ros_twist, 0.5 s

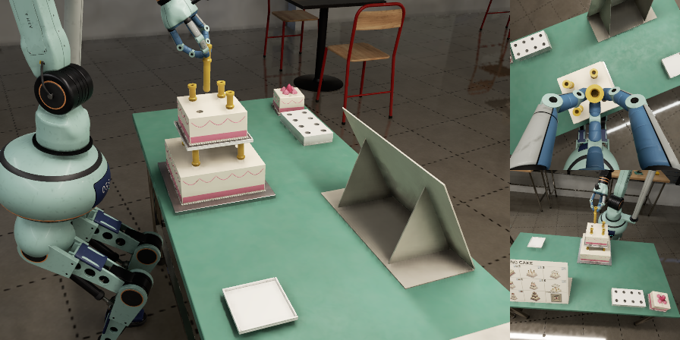R 357 -44 404, 51 -1 -86, -46 -85 -27, 11, tips 0 -16 147, 14 8 147, -7 4 144. Base. Camera 510 -1309 779, -1 87 -50, 100 2 1

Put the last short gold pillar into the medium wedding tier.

twist: {linear: {x: -0.032, y: -0.044, z: -0.050}, angular: {x: -0.01, y: 0.01, z: -0.11}}
gripper: {position: 0.000}
thumb: {thumb_x: 0.000, thumb_y: 0.000, thumb_z: 0.000}
index: {index_x: 0.000, index_y: 0.000, index_z: 0.000}
middle: {middle_x: -0.002, middle_y: 0.000, middle_z: 0.001}
cmd_vel: {linear: {x: 0.000, y: 0.000}, angular: {z: 0.000}}
